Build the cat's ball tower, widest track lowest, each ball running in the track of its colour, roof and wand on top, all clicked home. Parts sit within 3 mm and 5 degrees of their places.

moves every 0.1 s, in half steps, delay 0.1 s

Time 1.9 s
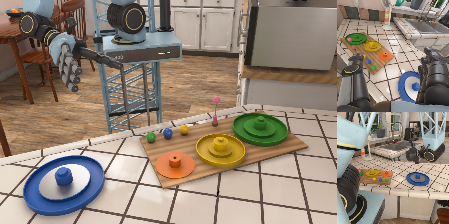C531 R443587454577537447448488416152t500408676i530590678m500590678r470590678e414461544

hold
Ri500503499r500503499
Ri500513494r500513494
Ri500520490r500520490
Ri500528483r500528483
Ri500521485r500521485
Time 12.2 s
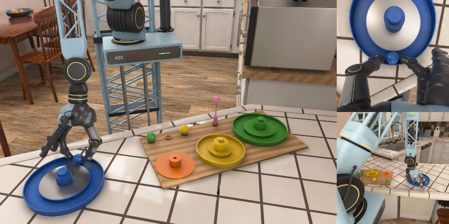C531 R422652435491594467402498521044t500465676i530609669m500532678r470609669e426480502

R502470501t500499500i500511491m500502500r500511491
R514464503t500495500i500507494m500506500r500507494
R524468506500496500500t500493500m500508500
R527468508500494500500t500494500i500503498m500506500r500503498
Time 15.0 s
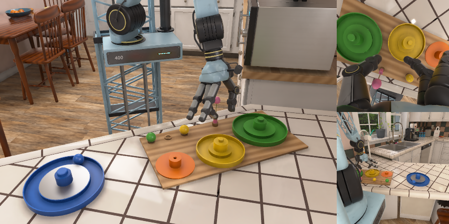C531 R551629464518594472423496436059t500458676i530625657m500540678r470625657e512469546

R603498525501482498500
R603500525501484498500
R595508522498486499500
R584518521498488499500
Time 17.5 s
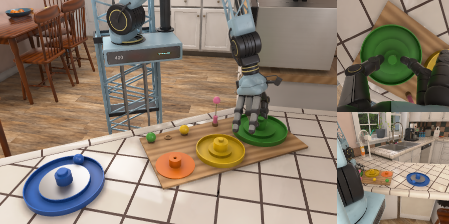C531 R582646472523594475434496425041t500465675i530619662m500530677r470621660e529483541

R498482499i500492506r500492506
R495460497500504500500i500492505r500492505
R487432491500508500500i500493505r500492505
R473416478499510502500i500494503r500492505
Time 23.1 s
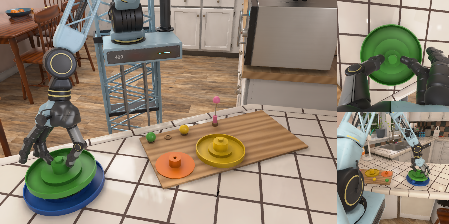C531 R417637411489594467403496522040t500466675i530596676m500530677r470595676e472485494

hold
hold
hold
hold
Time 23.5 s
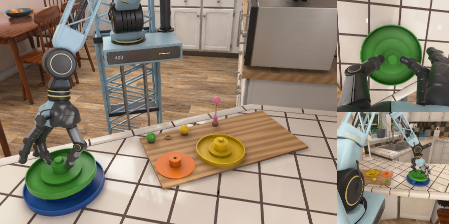C531 R417636411489594468403496522040t500466675i530596676m500529677r470595676e473485495

hold
R499498502
R499494502
hold
hold
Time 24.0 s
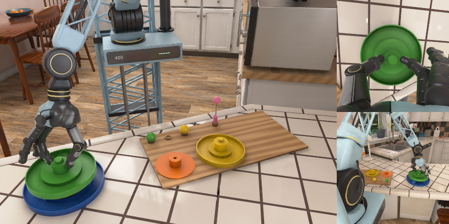C531 R417636411489594468403496522040t500466675i530596676m500529677r470595676e473485495

R500496500t500522493m500468488
R500498500t500507498m500489497
Rt500499500m500500501
R499496502m500501500
R500482500
R502466501m500499499
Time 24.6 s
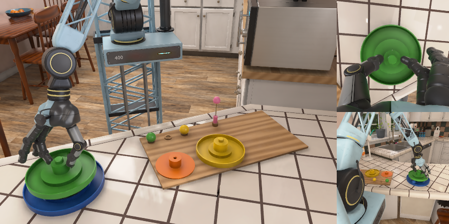C531 R417635411489594468403496522045t500463675i530596676m500531677r470595676e473484496

R509446509500496500500
R521436520500492500500t500501500i500514493m500502500r500514493
R545444538501490498500t500501501i500520489m500503501r500517491
R567462553503488499500t500500501i500519488r500517490
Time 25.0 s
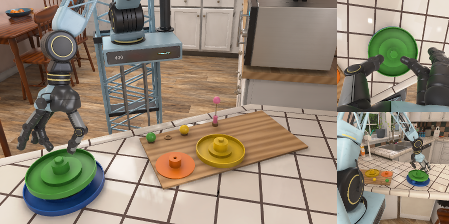C531 R420624414490594467402496518043t500464675i530603672m500531677r470602673e475479502

R578484561503486499500i500514490r500516489
R582500566502484501500i500510492r500513490
R583510569503482499500i500507494r500509492
R584514567501482498500r500505496e503474545
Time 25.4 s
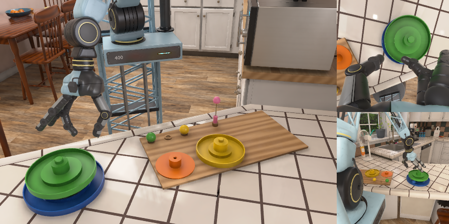C531 R440621429495594467400496506045t500464676i530622659m500533678r470622659e478468519

R584516567501482498500i500502498e500476541
R584518567503482499500r500501499
R582520566503482499500i500501499
R581524565501482498500r500500499
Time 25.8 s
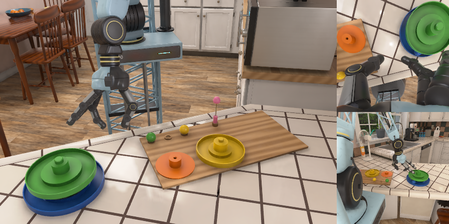C531 R458625443499595468400497492045t500464676i530624657m500533678r470622660e478463527

R579526564502484496500r500505496
R575526559502486496500r500505496
R555522542503490499500
R527516522501494498500r500502498
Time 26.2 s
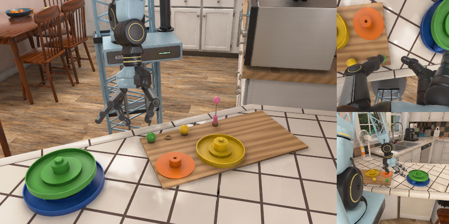C531 R473630454503595468401498483045t500464676i530624657m500533678r470624658e474461529

R517514511501496498500e481502489
R510512510e479502488
R517512514501498498500e471502486
R513512514500498500500e460502482
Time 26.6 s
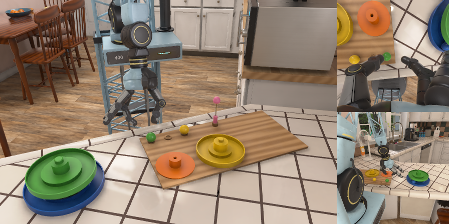C531 R477633457504595469402498481045t500464676i530625657m500533678r470625657e471462528

R512512511500496500500e453504481
R511514508e450508475
R508520507e449514468
R507524504e452518462
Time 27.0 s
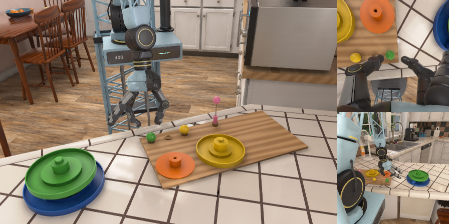C531 R479636460504595469402497479045t500464676i530625657m500533678r470625657e462463523

R505518503
R504510502
R500504500
hold
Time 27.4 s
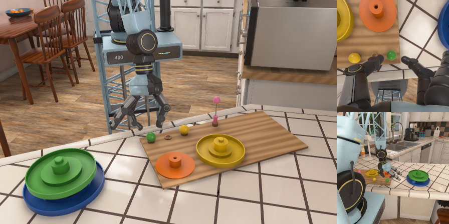C531 R480640460504595469402498479045t500464676i530625657m500533678r470625657e455466517

R500500500
hold
hold
R501510498
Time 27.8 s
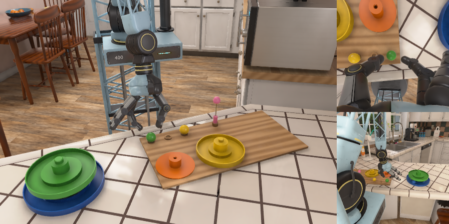C531 R480640460505595469402498479045t500464676i530625657m500533678r470625657e455466517

R504524497t500501500
R504534497m500499500
R502534496t500504499i500497503m500494499r500497502
R501528498t500502500i500501500m500498500r500500499
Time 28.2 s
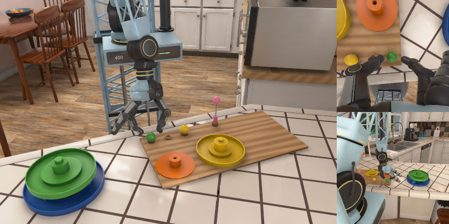C531 R480645460504595469402498479044t500465676i530624657m500532678r470624657e451469511

R500522500t500501500r500501499
R500514500t500504499i500499501m500496499r500500501
R500508500t500501500i500499500m500499500r500501500
R500504500t500504500i500501499m500496500
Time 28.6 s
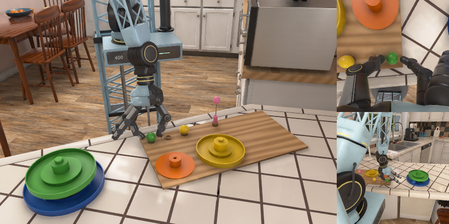C531 R481650459505595469402498479038t500468675i530624658m500528677r470624657e448474505

Rt500504501m500497501
hold
Rt500501500m500499500
Rt500503499i500500499m500494498r500498502
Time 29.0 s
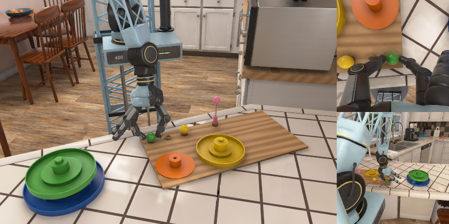C531 R481650460505595469402498479033t500470676i530623659m500526678r470625657e447475504

Rt500507497i500496504m500489496r500494505
Rt500509497i500492506m500487496r500491508
R498486499t500510497i500492506m500487496r500492507
R494468499500502500500i500492506r500492506
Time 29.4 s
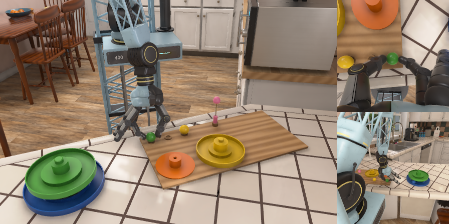C531 R481650460505595469402498479030t500471675i530616664m500524677r470618663e447475504

R474452488500506500500i500492505m500487496r500492506
R450446475500510500500i500492505
R446456473500512500500i500493504r500498501
R461472479500508500500i500493504
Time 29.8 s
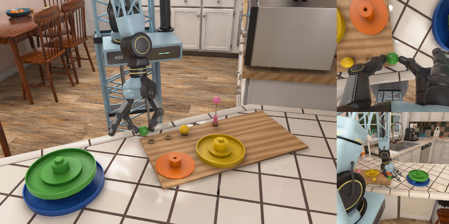C531 R473640456503595468401498484029t500472675i530606671m500524677r470609670e452467515

R470486484499506502500
R471490486499506502500i500495503r500497502e507496508
R472490489499506502500i500496502r500495503e516496509
R473490487500506500500e537496511
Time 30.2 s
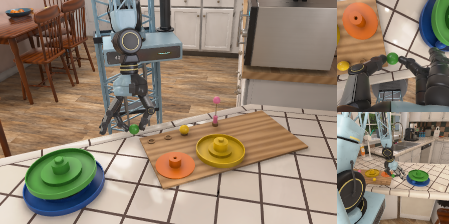C531 R466636452502595468401498490029t500472675i530599675m500524677r470605672e457464521

R476488485500506500500e551498512
R463484480499510502500e552500510
R450482475499514502500i500498500r500498501e542500507
R443480471499514502500e526502503
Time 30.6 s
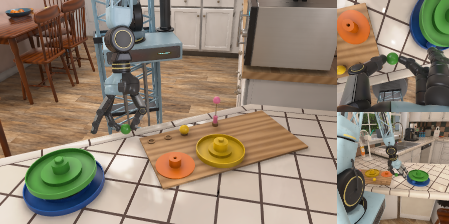C531 R458633448499595468400498497029t500472675i530597676m500524677r470603673e467464523

R431478464499516502500i500498501e517504498
R416476458497520501500e517508489
R405476452497522501500e515512481
R403478452499520502500e510516474
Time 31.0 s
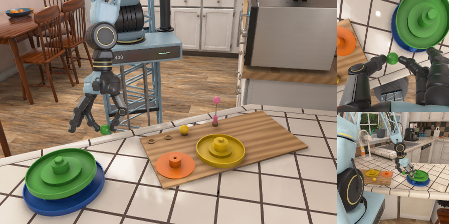C531 R443628441496594467400498508029t500472675i530595676m500524677r470601674e469464522

R408486452499518502500e499520465
R417500456499514502500e488524459
R438514468499510502500e481524460
R464526482e475520466
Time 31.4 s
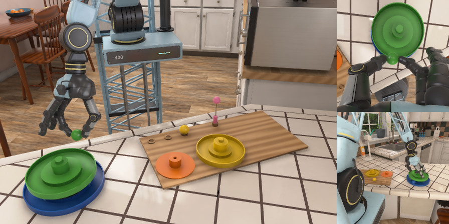C531 R424627431491594468402498520029t500472675i530595676m500524677r470601674e469469515

R486526492e477512476
R496516498e485506490
R500504500e492500498
R501500503498500499500e497500501
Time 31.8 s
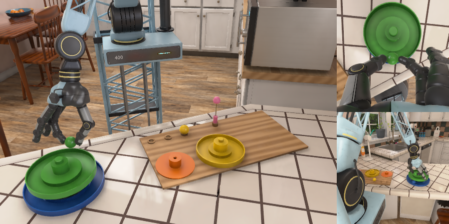C531 R421631430491594467402497521029t500472675i530595677m500524677r470601674e465472509

Re498500499
hold
hold
R500508500
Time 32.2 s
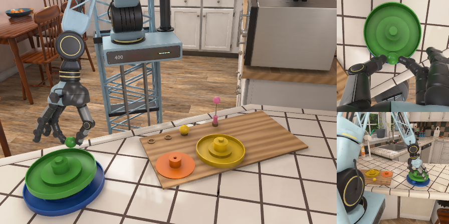C531 R421631430491594467402498521029t500472675i530595677m500524677r470601674e465471509

R502520501
R502530501
R500534500
R500530500t500508498m500488497r500498500
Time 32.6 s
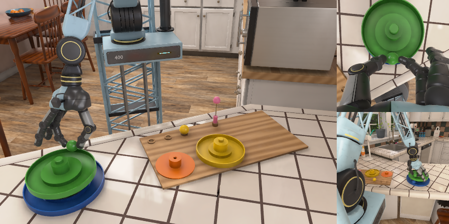C531 R421637430491594467402498521029t500472675i530595677m500524677r470601674e460473506

R500520500t500507498m500490497
R500512500t500503499m500495499r500501500
R500508500t500499500m500500499
Rm500500499
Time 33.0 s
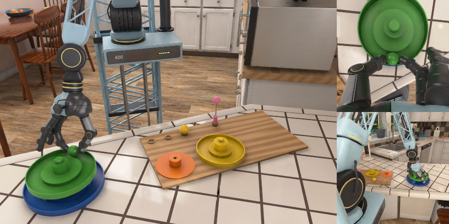C531 R421640430491594467402498521030t500471675i530595677m500525678r470601674e457475504

Rt500499500m500500499
Rt500499500m500501500
Rt500498500m500501500
Rt500495500m500504500
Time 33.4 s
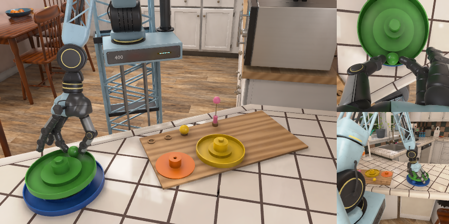C531 R421640430491594467402498521034t500470675i530595677m500526677r470602674e456475504

R500492500t500496500
R500478500i500512493m500504500r500509494
R512462502500498500500t500498500i500517491m500504501r500515490
R530452503500496500500t500495500i500520487m500507501r500515489
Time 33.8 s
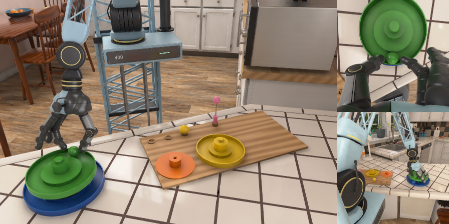C531 R422636430491594467402498521042t500466676i530605671m500531677r470609669e460473507

R556454506500490500500t500492500i500516489m500509500r500514489
R582466509502486501500i500512490m500507500r500509492
R599478511502484501500i500509493r500507494
R608488511502482501500m500502500
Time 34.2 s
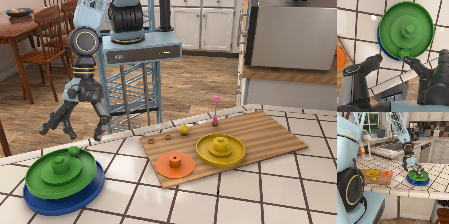C531 R438628431494594466401498511057t500459676i530622659m500539678r470622659e472468515

R607492509500482500500
R607494509500480500500
R608494511500478500500
R608494511500478500500
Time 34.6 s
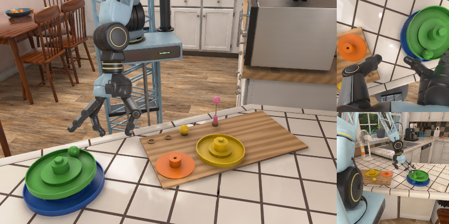C531 R462627433499594466400497497059t500458676i530625657m500540678r470624657e481467522

R606496510500478500500
R606498510500476500500
R606498510500476500500e544504524
R606498510500478500500e547506523
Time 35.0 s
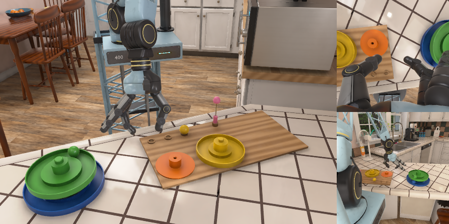C531 R485626435504594466402497480059t500458676i530624657m500540678r470624657e490467527

R609500510500478500500
R607502509500478500500
R606504510500478500500
R608504511501480498500
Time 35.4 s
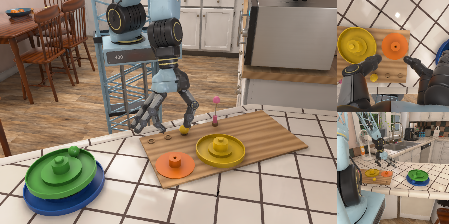C531 R508626437508594467407496464059t500458676i530624657m500540678r470624657e500469531

R606506510501482498500
R604508509500482500500
R600516509500484500500
R589524508500486500500
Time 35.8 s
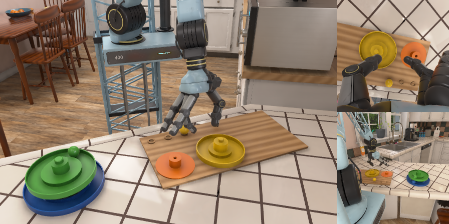C531 R531629439512594469412496452059t500458676i530624657m500540678r470624657e510473533

R563532505500492500500
R537534504
R514528503499498497500
R502516501
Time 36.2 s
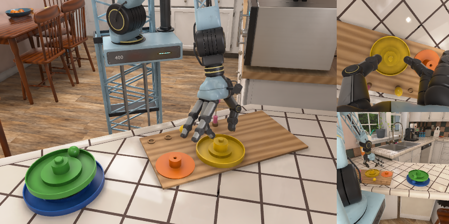C531 R540636440513594470414496449059t500458676i530624657m500540678r470624657e515478530

R498506499
hold
R500500500
hold
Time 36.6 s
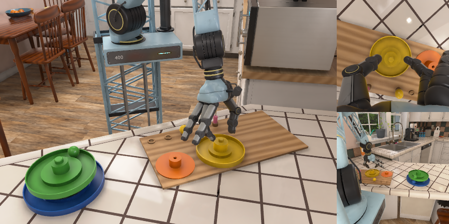C531 R540636440514594470414496448059t500458676i530624657m500540678r470624657e514478529

hold
R499502506
R498506512t500501500m500499500
R499514511t500503500m500496500r500499501
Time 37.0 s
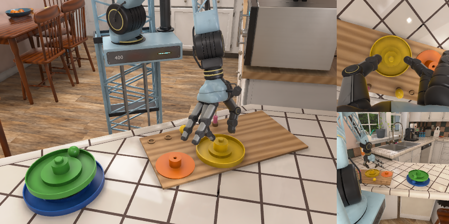C531 R540637441514594470414496448059t500458676i530624657m500540678r470624657e514478529

R499522506t500501500m500499500r500501500
R498530504t500501500m500498500
R499532502t500508499i500498502m500488498r500496503
R500526500t500501500i500500499m500499500r500499500
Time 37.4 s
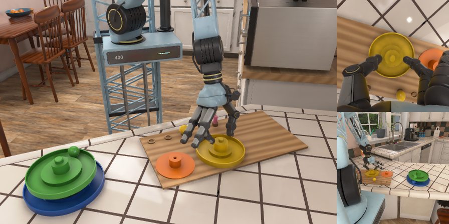C531 R540643442514594470414496448052t500461675i530624658m500536677r470623659e513480524

R500520500t500503501m500498501
R498512499t500504501m500498501
R500506500
R500502500t500501500m500495500
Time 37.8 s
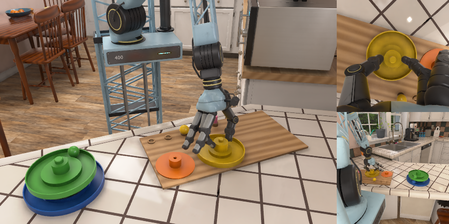C531 R540646442514594470414496448045t500465676i530620661m500532678r470619662e512481521

Rt500507498i500504497m500489497r500505496
Rt500518495i500501499m500473491r500501499
Rt500528490i500497503m500460482r500497502
R500496500t500528490i500492506m500459482r500493505
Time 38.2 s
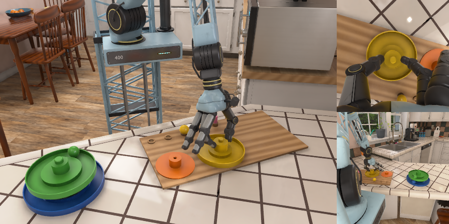C531 R540646442514594470414496448041t500466676i530620661m500530678r470617664e512481521

R496480500500502500500t500528490i500492506r500494505
R486462497500504500500i500492506m500460483r500497502
R459452491500506500500t500526491i500492505m500461484r500499500
R430450482500510500500i500492505r500499501
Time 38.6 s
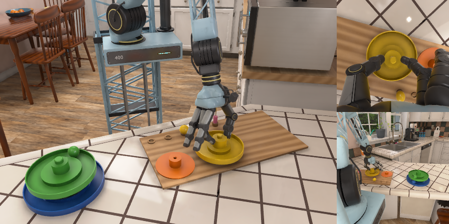C531 R536640441514594469413496451040t500467675i530610669m500530677r470609669e511478525

R409454475500514500500i500493504m500462484r500495503
R401462473502516501500t500525491i500493504r500494503e474480511
R396470473502518501500i500494503r500497502
R397472471499520502500i500495503r500496502
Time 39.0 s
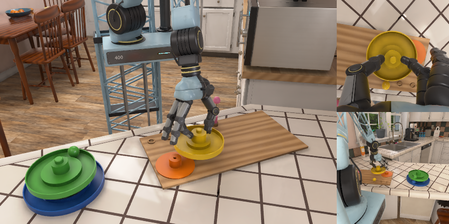C531 R518632437511594469409497459040t500467675i530602673m500530677r470604672e505473527

R396472473499520502500i500496502r500496502
R396474473499520502500i500497501r500498501
R396474473500522500500r500498501
R395476472502522501500i500498501r500497501
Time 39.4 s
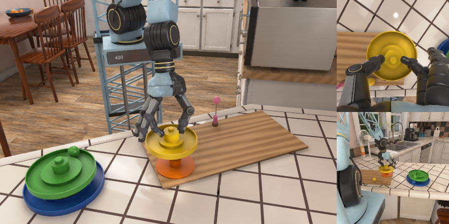C531 R493625430505594467403497476040t500467675i530597676m500530677r470601674e496470526

R395476472502522501500
R396478473499522502500
R395478472499522502500i500498500r500497501
R395478472499522502500
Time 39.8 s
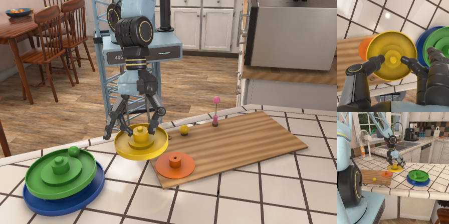C531 R470620424499594467400497492040t500467675i530595676m500530677r470597675e491469523

R396480470500522500500e490510476
R395482472500520500500e490512472
R395484472499520502500e482512470
R395482472499518502500
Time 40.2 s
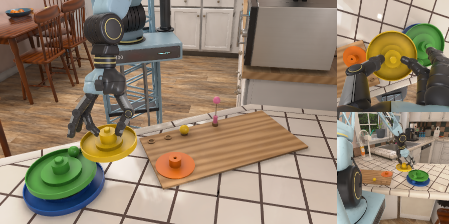C531 R447617418494594467400497507040t500467675i530594676m500530677r470595676e488471517

R394486474501518503500
R395490472499516502500
R405500473500514500500
R414510478500512500500
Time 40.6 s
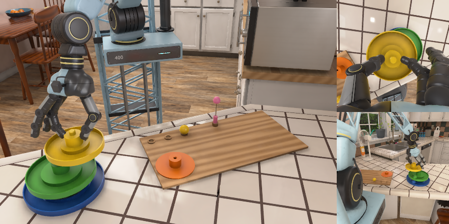C531 R428615413490594468402496518040t500467675i530594676m500530677r470595676e483474511

R444522485
R474530493
R492522498
R499510502
